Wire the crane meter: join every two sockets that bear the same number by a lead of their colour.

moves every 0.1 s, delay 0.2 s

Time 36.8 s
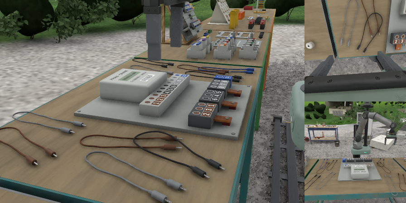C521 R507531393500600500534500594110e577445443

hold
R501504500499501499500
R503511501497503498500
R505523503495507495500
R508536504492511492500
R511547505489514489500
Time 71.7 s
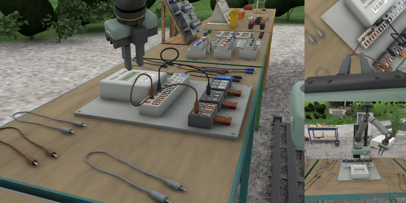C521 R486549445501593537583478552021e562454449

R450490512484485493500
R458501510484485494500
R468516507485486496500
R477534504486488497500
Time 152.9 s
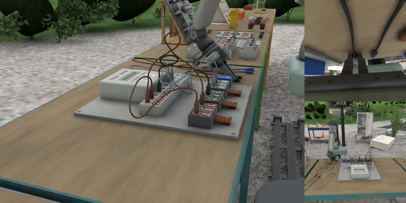C521 R579591549560571463552500585011e580470550

R500480500497500504500
R499469500495499508500
R498458499493498512500
R497450498492497516500
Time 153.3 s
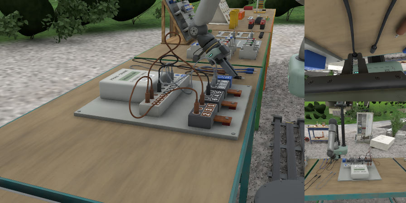C521 R579586549558572462552503585011e583465551

R497447499493496519500
R496446499494495521500
R493447497496494522500
R489449494498494522500
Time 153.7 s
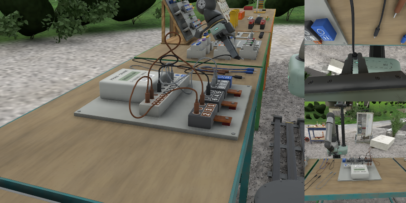C521 R577565549542579456545524586011e605448552

R480457487500494523500
R471467479501493523500
R463480472502492522500
R457489467504493522500
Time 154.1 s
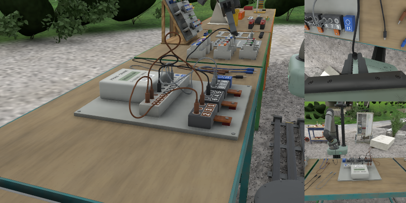C521 R572543546517588455525540588011e630437549

R454496465505493522500
R453499464505493522500
R455500465505493521500
R456500466506493521500
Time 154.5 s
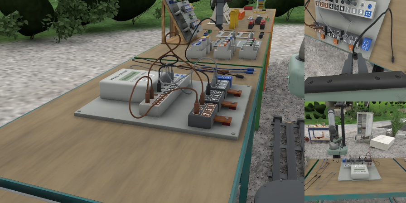C521 R555537532492591460501540592011e636436545

R455500466506493521500
R454502465507493521500
R456506466508493521500
R461511469507493521500
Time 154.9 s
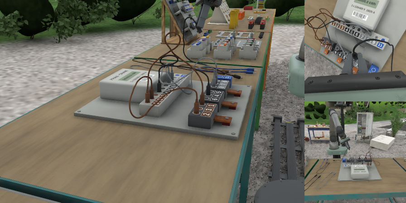C521 R535537516467588465479529593011e631437542

R471518478506495517500
R481522487505497513500
R486526491504497510500
R491534496503497507500
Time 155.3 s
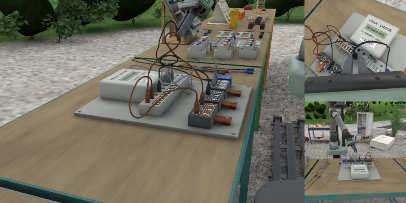C521 R519541502446578469463511592011e620441540

R495539498502498506500e458527546
R498540499501499505500e458532543
R499541499500499503500
R497537497
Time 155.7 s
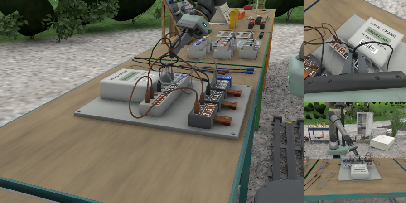C521 R515556500438573471459502591011e604449553

R494528496500500501500
R490516495
R487507495
R488502495
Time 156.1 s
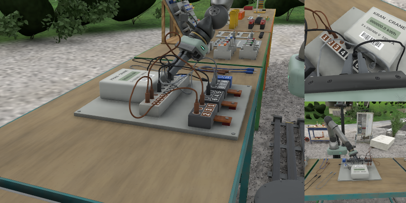C521 R513571499436571470458500591011e589462562

R491501496
R495501498
hold
hold
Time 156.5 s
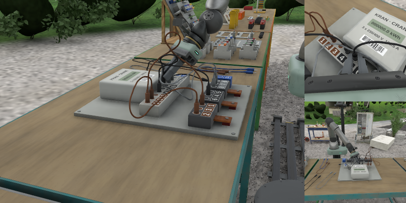C521 R509573497435570471458500591011e586464559

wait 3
R500500499
R500501499
R500504500
R500507500
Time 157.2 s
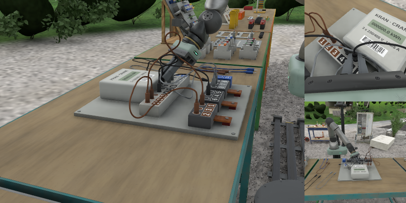C521 R508573496436571471458500591011e586465559

R500509500
R500510500
R500513500
R500513500
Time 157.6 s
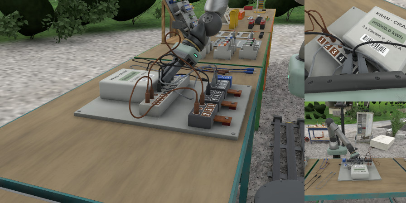C521 R508575496435570470458500591011e584466560

R500513500
hold
R500507500
R500503500e500499497
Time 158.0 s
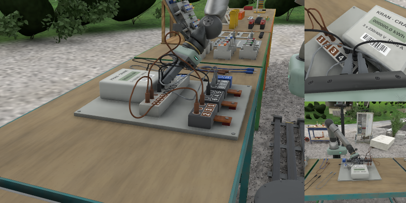C521 R508577496435569470458500591010e583468561

Re500499498
R501502500
hold
hold
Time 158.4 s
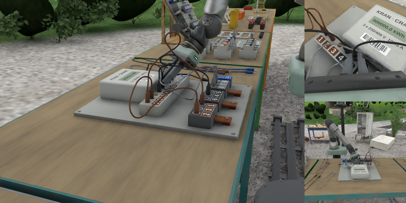C521 R508577496435570470458500591010e583468561

R501506500501500499500
R501510500
R501515500
R501519501
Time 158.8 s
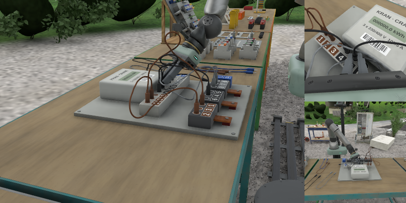C521 R508577496435570470458499591010e583468560

R501520501
R501518501
R501512501
R501505501
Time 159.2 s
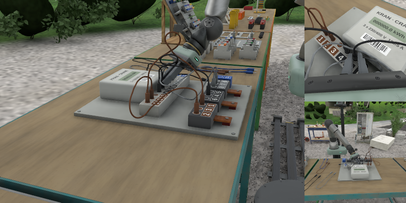C521 R508577496433568469457499590011e582470562

R501504501
hold
hold
R501501500
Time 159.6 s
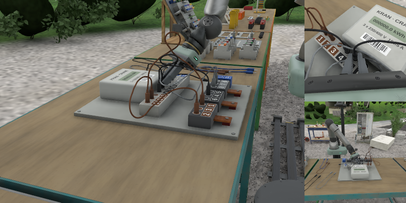C521 R508577496435570470458499591011e583468561

R501498500
R501493500
R500488500
R500487500e507492501
R501490500500499501500e504496505
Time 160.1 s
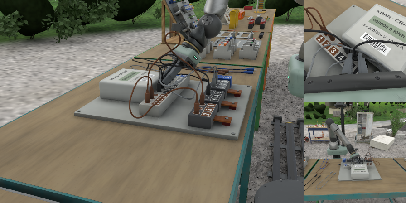C521 R508577496436571471458500591011e584467559

Re501500504
hold
hold
hold
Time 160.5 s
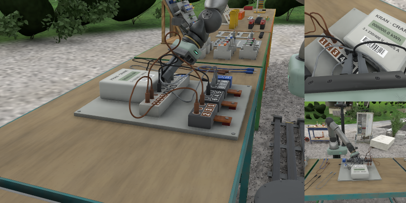C521 R508573496436571470457499590011e586464559

R502499501
R504498502
R507497503
R510497505
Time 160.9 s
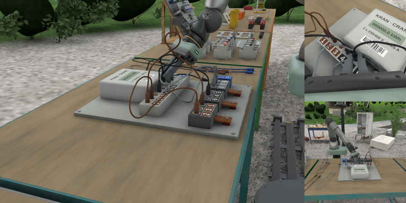C521 R509572496436571470457499590011e586464559

R513496507
R516496507
R516499506
R513502506
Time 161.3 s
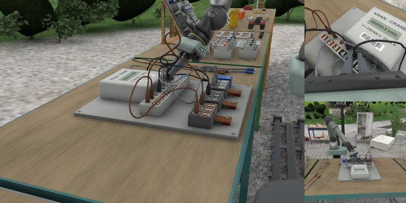C521 R512571498436571470457499590011e589462562

R509504504
R507505503
R504505502
R502504501
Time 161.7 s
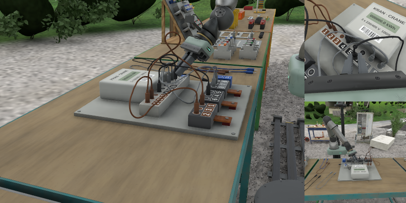C521 R519572501436571470457499590011e591461565

hold
hold
hold
R498500499
R496501498
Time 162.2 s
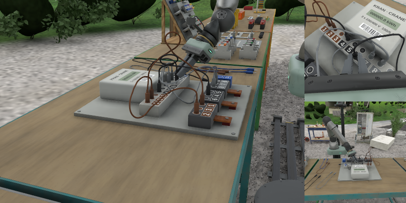C521 R519573502436571470457499590011e591462566

R494501497
R491501496
R489501496
R487501495
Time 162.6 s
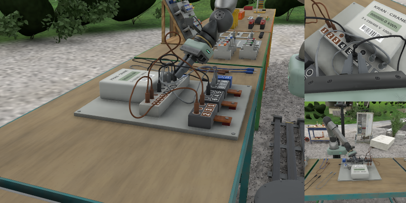C521 R517573500436571470457499590011e590462565

R487500494
R488500494
R488500495
R490500496
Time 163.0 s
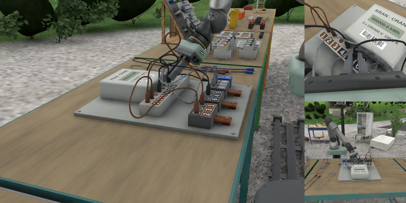C521 R512573498436571470457499590011e587464562

R493500497
R496500498
hold
R499500500
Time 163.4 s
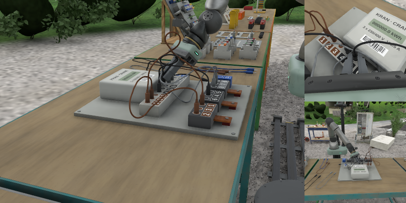C521 R508573496436571470457499590011e586464559

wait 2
R501501500498500502500
R501501500497500504500
R500503501498500504500
R500506500
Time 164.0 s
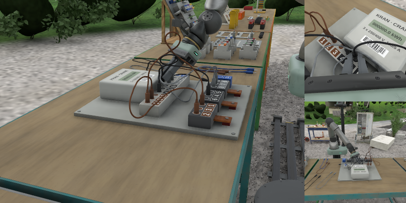C521 R508574496435570470457500591011e585466560

R500509500
R500510500
R500513500
R500514500
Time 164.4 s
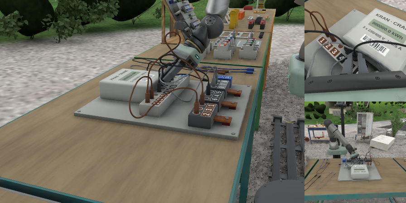C521 R508575496433567468457500590011e583469565

hold
hold
R500505500
R500501500
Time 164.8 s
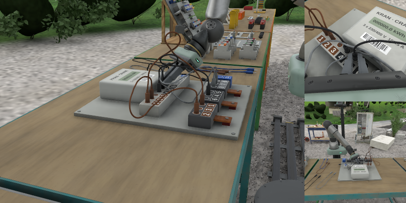C521 R508578496432566468457500590011e581472566

R500500500
hold
hold
R500500500500500500510
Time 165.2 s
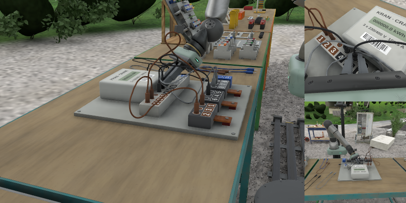C521 R508578496433567468457500590011e581471565

hold
hold
hold
R501498501
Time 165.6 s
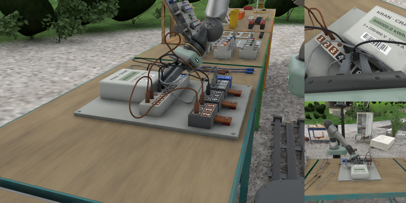C521 R508578496433567468457500590021e581471565

R504496502
R507488503e510489502
R509476503500500499500e519479499
R511463504501498499500
R510451504502496499500
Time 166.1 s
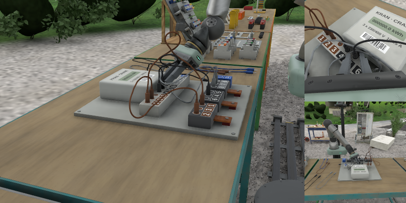C521 R509575497433567468457500590021e584469565

R510446504503493497500
R512446505505489495500
R516453511508484492500
R522463519511479489500
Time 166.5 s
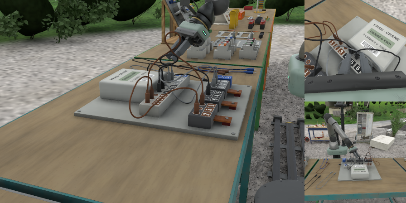C521 R514555499437570466452499588021e602451559

R530476531515476485500
R538490545521475482500
R542501552525477480500
R543509555529480479500
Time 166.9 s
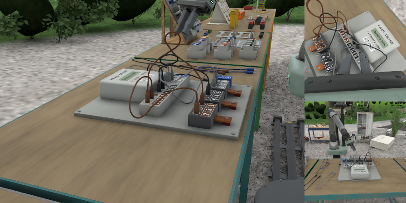C521 R524538508460584463427495569021e621440547

R538521552531483480500
R530533544531486482500
R520547532528490485500
R511557519522494489500
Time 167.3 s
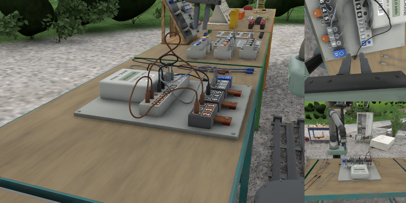C521 R542541530494600495409496541021e624439546

R505561511514497493500
R502557506508498497500
R501545502504499499500
R500530500
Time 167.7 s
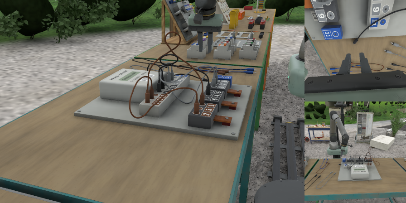C521 R547561540508596526405500531021e607447542

R500517500
hold
hold
hold
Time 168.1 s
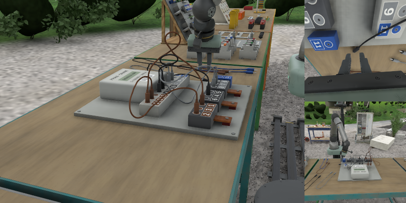C521 R548578541510594531405500530021e597453540

hold
R500502502501504500500
R501505504501509499497
R501508505501517499500
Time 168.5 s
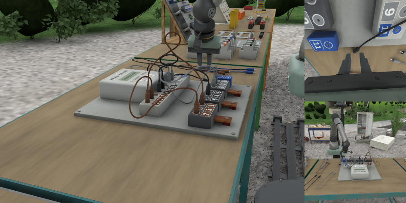C521 R548579541510594531405500531021e597453540

R501511507501523499500
R502513507501526499500
R502514507501526499500
R501513505501519499500
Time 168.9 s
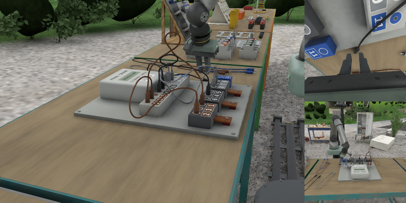C521 R548583544520594529417500556018e592456540

R500512504501512500500
R500509502501506500500
R500506500
hold
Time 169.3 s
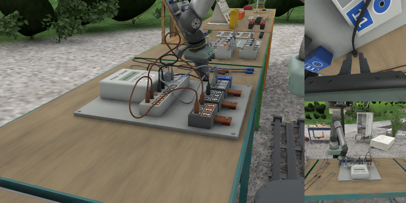C521 R548588546528593524435500576018e587461541

R500501500500500500482
hold
hold
hold
hold
